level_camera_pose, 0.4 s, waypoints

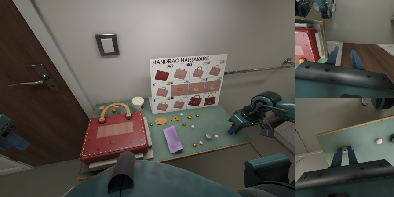R 426 470 265, 0 100 0, -98 0 -18, 19. L -393 309 129, -1 100 1, -100 -1 -2, 39. Base. Head -10 43. Camera 482, 0 68 73, 100 0 0
R607617316500600500402500482019 L402577282499600501400499498039 B500500500 E500500

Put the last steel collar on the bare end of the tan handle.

R604613316501600500402501482000
